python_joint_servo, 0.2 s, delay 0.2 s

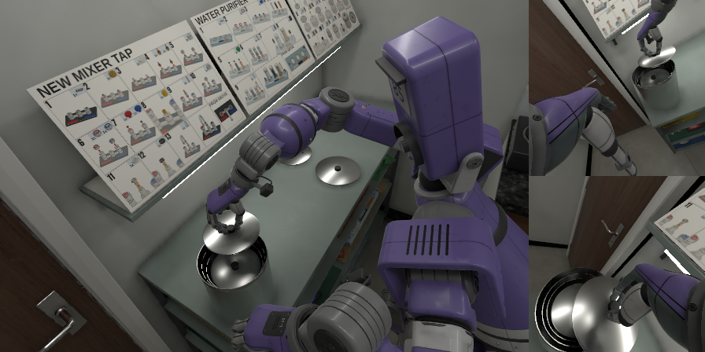R joints 140 0 -87 77 -99 71 -131, 534 180 251, -1 0 -100, 84 54 -1, 15, tips 15 31 125, 24 61 125, 7 61 126, -10 43 56. L joints 6 75 84 126 97 -111 23, 304 408 301, 0 0 -100, -100 0 0, 96, tips 15 12 123, 21 -106 124, 4 -106 125, -13 -107 122. Torso joints 363. Base. Camera 184 580 847, 38 -66 -65, -91 -41 -11
right.servo_j([2.437, -0.004, -1.524, 1.343, -1.728, 1.242, -2.292])
right.gripper.move(0.015)
right.move_thumb(0.015, 0.031, 0.125)
right.move_index(0.024, 0.061, 0.125)
right.move_middle(0.007, 0.061, 0.126)
right.move_ring(-0.010, 0.043, 0.056)
left.servo_j([0.109, 1.310, 1.464, 2.205, 1.693, -1.939, 0.403])
left.gripper.move(0.096)
left.move_thumb(0.015, 0.012, 0.123)
left.move_index(0.021, -0.106, 0.124)
left.move_middle(0.004, -0.106, 0.125)
left.move_ring(-0.013, -0.107, 0.122)
torso.move(0.363)
base.move(0.000, 0.000, 0.000)

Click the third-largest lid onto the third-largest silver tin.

right.servo_j([2.420, -0.073, -1.531, 1.273, -1.745, 1.212, -2.314])
right.gripper.move(0.000)
right.move_thumb(0.016, 0.043, 0.122)
right.move_index(0.023, 0.056, 0.123)
right.move_middle(0.006, 0.054, 0.122)
left.servo_j([0.109, 1.309, 1.464, 2.205, 1.694, -1.939, 0.402])
